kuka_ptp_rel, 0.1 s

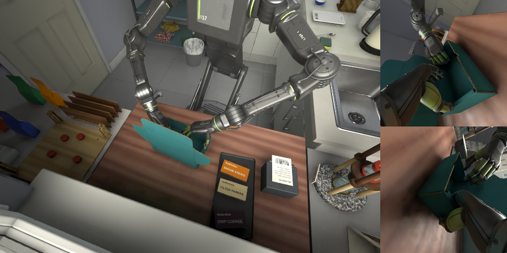R joints 53 22 -77 72 73 -33 -63, 559 -10 27, 49 3 -87, -5 100 1, 9, tips 15 37 121, 21 60 123, 4 61 123, -12 64 122, -28 66 109. L joints 73 52 -104 94 101 -15 -65, 530 168 90, 48 -4 -88, -13 99 -11, 72, tips 12 -2 124, 21 -89 125, 4 -89 125, -13 -89 122, -28 -91 109. Torso joints 458. Base. Camera 851 352 770, -47 -30 -83, -53 85 -1

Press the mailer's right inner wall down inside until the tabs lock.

R: PTP_REL {A1 -0.04, A2 0.28, A3 0.03, A4 0.34, A5 -0.04, A6 -0.03, A7 0.08}
R: GRIP(0.0)
R: SET_thumb({thumb_x -0.1, thumb_y 2.4, thumb_z -1.1})
R: SET_index({index_x 0.1, index_y -2.6, index_z -1.0})
R: SET_middle({middle_x 0.0, middle_y -2.5, middle_z -1.2})
R: SET_ring({ring_x 0.0, ring_y -1.4, ring_z 0.0})
R: SET_little({little_x -0.1, little_y -2.2, little_z 0.0})
L: PTP_REL {A1 0.03, A2 -0.01, A3 -0.03, A4 0.01, A5 -0.04, A6 0.01, A7 0.06}
L: GRIP(56.7)
L: SET_thumb({thumb_x 1.0, thumb_y -0.9, thumb_z 0.0})
